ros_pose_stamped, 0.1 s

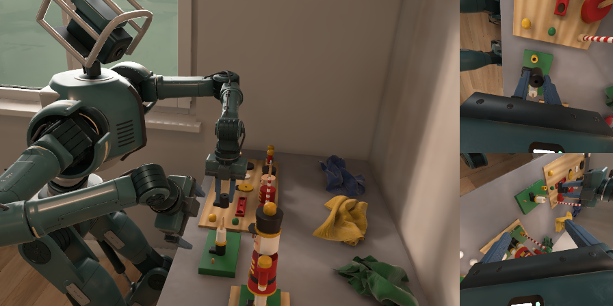R 356 -284 978, 26 63 -73, 10 73 67, 110. L 399 -21 888, -1 1 -100, 100 -6 -1, 27. Base. Camera 500 -1062 1501, -8 91 -41, 99 11 5
right_pose: {position: {x: 0.3565, y: -0.2838, z: 0.9780}, orientation: {x: 0.094, y: 0.925, z: 0.354, w: 0.106}}
right_gripper: {position: 0.1100}
left_pose: {position: {x: 0.3989, y: -0.0210, z: 0.8878}, orientation: {x: -0.726, y: -0.687, z: 0.000, w: 0.004}}
left_gripper: {position: 0.0269}
base: {forward: 0.0000, left: 0.0000, turn_left: 0.000}

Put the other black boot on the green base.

right_pose: {position: {x: 0.3561, y: -0.2837, z: 0.9782}, orientation: {x: 0.093, y: 0.925, z: 0.353, w: 0.106}}
left_pose: {position: {x: 0.4010, y: -0.0580, z: 0.8938}, orientation: {x: -0.726, y: -0.687, z: 0.001, w: 0.001}}
left_gripper: {position: 0.0190}
base: {forward: -0.0001, left: 0.0001, turn_left: 0.000}
